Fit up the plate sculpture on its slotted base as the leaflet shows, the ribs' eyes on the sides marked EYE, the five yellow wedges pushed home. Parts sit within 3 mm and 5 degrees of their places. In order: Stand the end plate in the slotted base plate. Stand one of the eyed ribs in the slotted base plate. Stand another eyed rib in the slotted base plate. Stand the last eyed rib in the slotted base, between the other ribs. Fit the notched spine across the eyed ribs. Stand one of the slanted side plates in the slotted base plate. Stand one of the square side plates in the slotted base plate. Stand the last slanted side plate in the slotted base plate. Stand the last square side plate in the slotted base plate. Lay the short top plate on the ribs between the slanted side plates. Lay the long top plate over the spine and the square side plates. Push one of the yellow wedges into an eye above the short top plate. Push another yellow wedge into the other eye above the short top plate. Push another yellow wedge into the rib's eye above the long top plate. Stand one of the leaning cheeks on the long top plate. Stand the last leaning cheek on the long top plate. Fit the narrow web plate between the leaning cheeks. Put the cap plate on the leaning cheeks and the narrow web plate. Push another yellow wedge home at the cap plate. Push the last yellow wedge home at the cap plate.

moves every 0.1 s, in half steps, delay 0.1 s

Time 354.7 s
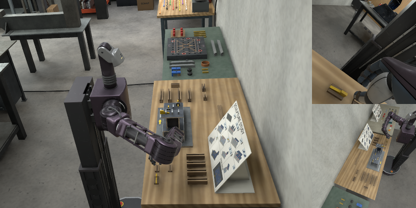C534 R478791538500600501400499509016t513525605i520554605m506554606r492534555l482532550e492715482

R488574500498490498500e512540525
R492556501500494498500
R496530503
R498510502
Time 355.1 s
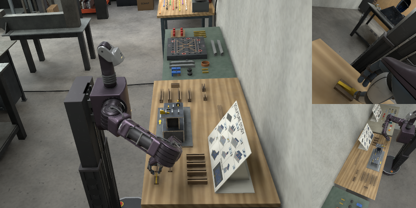C534 R477801538500600500400500505016t513525605i520554605m506554606r492534555l482532550e493721485

hold
hold
R498512502498500500500
R497524505
R497530505
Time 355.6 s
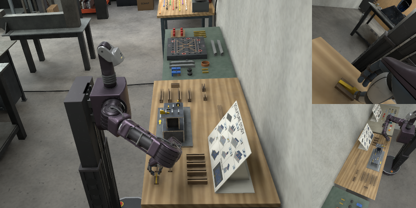C534 R477803538500600500400500505016t513525605i520554605m506554606r492534555l482532550e494723486

R496526503
hold
R498506502
R500500502
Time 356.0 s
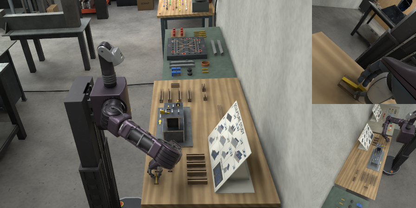C534 R476807538500600500400500505016t513525605i520554605m506554606r492534555l482532550e494726487

hold
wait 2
R498502502t500506500i500495500m500494500
hold
Rt500506500i500495500m500494500
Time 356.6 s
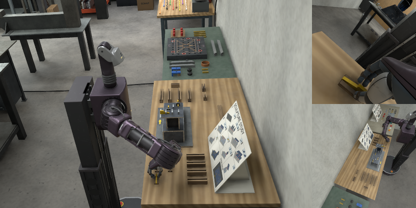C534 R476807538500600500400500505011t513528605i520552605m506551606r492534555l482532550e494726487

Rt500506500i500494500m500494500
Rt500505500i500495500m500494500
Rt500500499i499494499m500499499
Rt502520492i498492496m499492495r500500499l500500499
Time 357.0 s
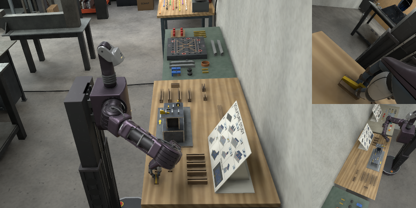C534 R476807538500600500400500505003t513530606i521546606m506546606r492534555l482532550e494726487

Rt505536480i496485492m498484490r500500498l501500498
Rt508545467i495480488m497479486r500500497
Rt507543468i495479488l501500498
Rt507542469m498479486r500500498l501500498
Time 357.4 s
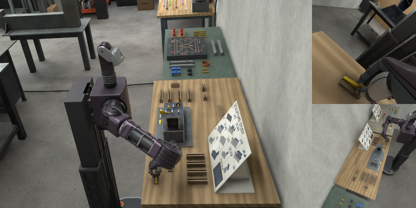C534 R477807538500600500400500505000t513533604i519546605m506546605r492534553l483532548e494726487

Rr500500498l500500498
Ri495478488r500500498l500500498
hold
Rl501499500
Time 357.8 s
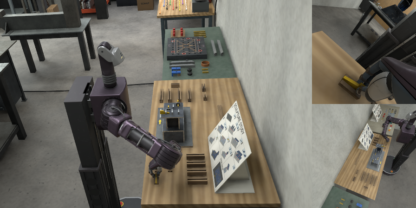C534 R477807538500600500400500505000t512533604i520546605m505546605r492533551l483533546e494726487

hold
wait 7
R498484502
R501466504
R508448515500506502500
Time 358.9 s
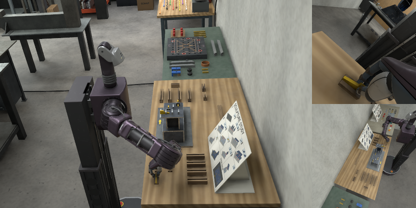C534 R477804538500600500400500505000t513534604i520546605m505546605r492533550l483532546e493724486

R518434528500514502500
R531420544500522502500e515456508
R538412557501528504500
R546408568501532504500
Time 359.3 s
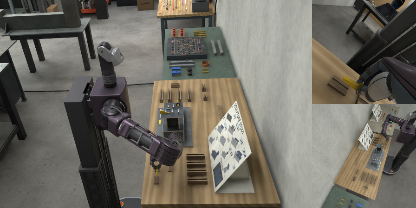C534 R482789546498600500402498519000t513534604i520546605m505546605r492533550l483532546e496716487

R551408572501536506500
R553412575503536506500
R553414577503538506500e523460533
R554418581503540504500e523458535
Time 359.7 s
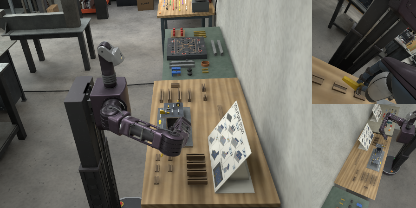C534 R491773558495600502408495539000t513534604i520546605m505546605r492533550l483532546e500709493

R556418583503542504500
R558424585503542504500
R558426585505542503500e518466542
R561430588505544503500e519468550
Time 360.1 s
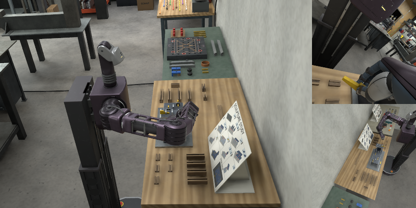C534 R503757575493600505423492564000t513534604i520546605m505546605r492533550l483532546e505701501

R561434590505544503500e518468552
R564446594505546503500e516472554
R566462596507548503500e517480562
R561492590506546501500e514496557
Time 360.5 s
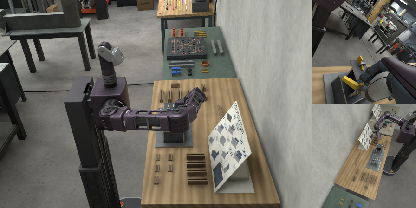C534 R516745593492599510447487584000t513534604i520546605m505546605r492533550l483532546e508696513

R554522579506540499500e514512553
R536548555504528499500e512526543
R517558534502516500500e508530527
R497548519
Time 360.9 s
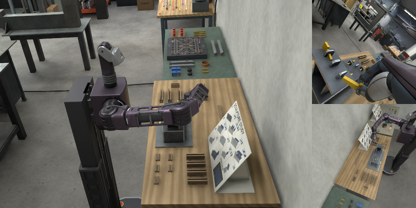C534 R526751608494599515470484594000t513534604i520546605m505546605r492533550l483532546e510699522

R486528512
R485510508
hold
hold
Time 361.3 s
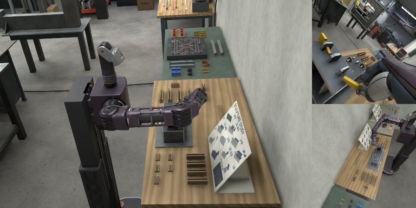C534 R524755609494599515470484594000t513534604i520546605m505546605r492533550l483532546e511701523

hold
R498500502498500500500
R497502505494500501500
R495504507492500501500
R493504509490500501500
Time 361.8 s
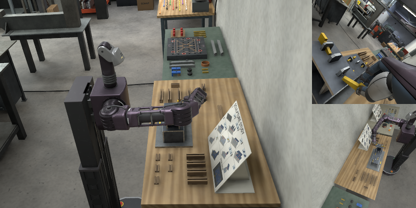C534 R524756610494599511470487595000t513534604i520546605m505546605r492533550l483532546e511700524

R493502509492498499500
R491500509
R491500507498500500500
R491500507
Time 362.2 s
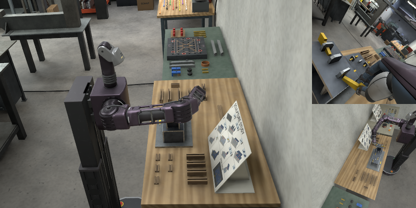C534 R523756611494599508470490595000t513534604i520546605m505546605r492533550l483532546e511699527

R493500507
R493500507
R495498507
R497498505
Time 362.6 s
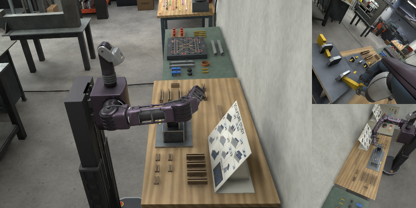C534 R522756612493599508470490595000t512534604i520546605m505546605r492533550l483532546e511699528

hold
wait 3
R496500503
hold
hold
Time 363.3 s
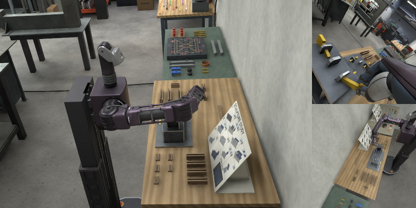C534 R522756612493599508470490595000t512534604i520545605m505546605r492533550l483532546e511699528

hold
R496498501502508500500
R495498497502522500500
R493498491502532500500
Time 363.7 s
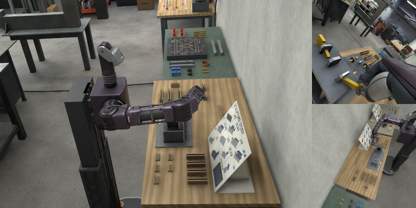C534 R522756612494599509476490596000t512534604i520545605m505546605r492533550l483532546e511697526

R491498491502532500500e492454487
R491498491500530500500
R491500491500526500500
R489500493500524500500
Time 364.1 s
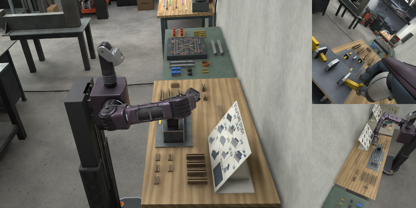C534 R521756610496599511497489599000t512534604i520545605m505546605r492533550l483532546e509688524

R487500496500520500500e489458508
R486500498500516500500e490464512
R486502498500510500500
R488502500498508500500
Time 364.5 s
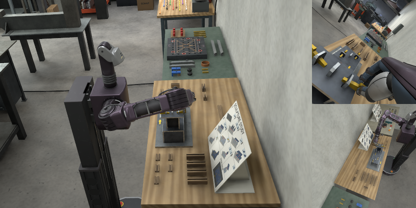C534 R518756609497599512508488599000t512534604i520545605m505546605r492533550l483532546e507680526

R490500501498506500500
R494500501500504500500
hold
hold
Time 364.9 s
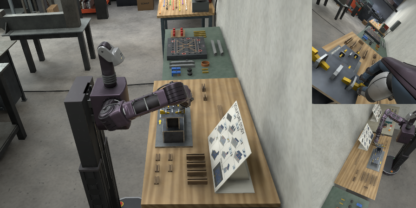C534 R517756608497599512511489599000t512534604i520545605m505546605r492533550l483532546e506677528

hold
R498500502
Rt504526487i497487494m499487493l499500500
Rt500503499i500499499m500499499l499500500
Rt500498500i500502500m500502500l501500500
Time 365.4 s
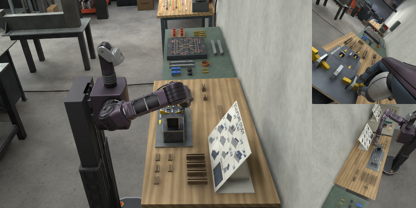C534 R517756608497599512511489599000t512533604i520546605m505547606r492533550l482532546e506677528

Rt500497500i500504500m500504500l501500500
Rt500494500i500506500m500506500r500500501l501500501
Rt501494500i499506500r500500502l500500501
Rt501496500i499503500m500502500l500500501
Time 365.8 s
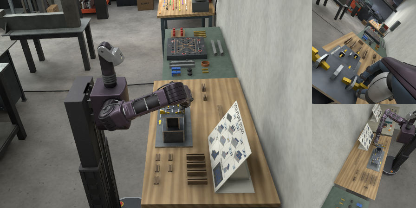C534 R517756608497599512511489599011t512528604i520551605m505552606r492533551l483532546e506677528

Rt501499500r500500502l500501503
R498498500
R498498498m500499500r500500502l500501502
R498490498
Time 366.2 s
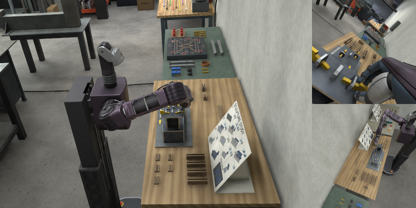C534 R517756608497599512511489599014t513526604i520553605m505553606r492533554l483533549e506677528

R498472498
R493452491r499500501
R486440474
R477442451
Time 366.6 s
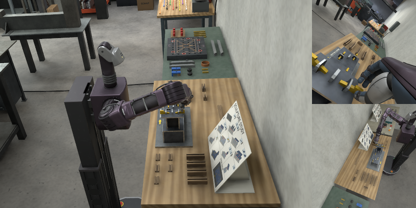C534 R516747604498599512511489599014t513526604i520553605m505552606r491533555l482533550e503673523

R467460424
R461478411e460472415
R461492413e460480419
R468498428e466492432
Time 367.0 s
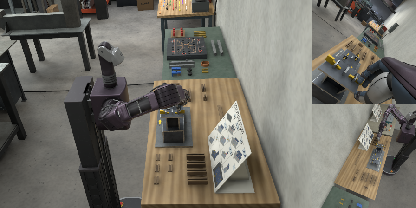C534 R509743589498599512511488599014t513526604i520553605m505552606r491533555l482533550e496667507

R474500447e474502443
R483502466
R492500485
hold
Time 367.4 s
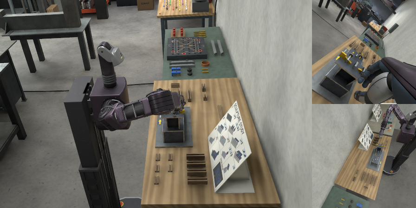C534 R506743581498599512511488599014t513526604i520553605m505552606r491533555l482533550e492667498

hold
hold
hold
Rt500495500i500505500m500505500
Rt500483500i500517500m500517500
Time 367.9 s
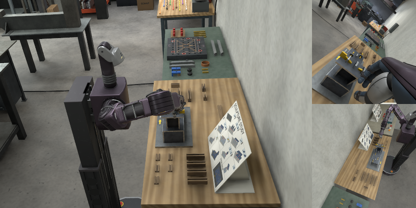C534 R506743581497599512511489599016t513525604i520554605m505553606r491533555l482533550e492668498

Rt500477500i500523500m500523500
hold
hold
hold
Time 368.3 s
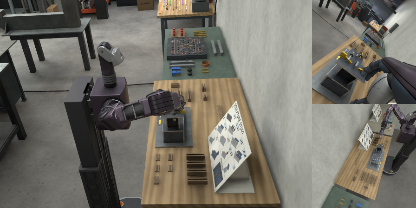C534 R506743581497599512511489599060t513503605i520576605m505575606r491533555l482533550e492668498

Rt500499500
hold
hold
hold
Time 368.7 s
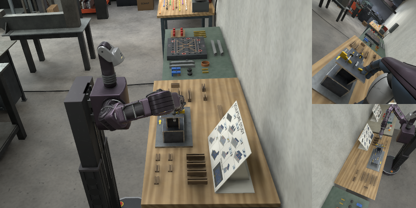C534 R506743581497599512511489599062t513502605i520577605m505576606r491533555l482533550e492668498

hold
hold
hold
hold
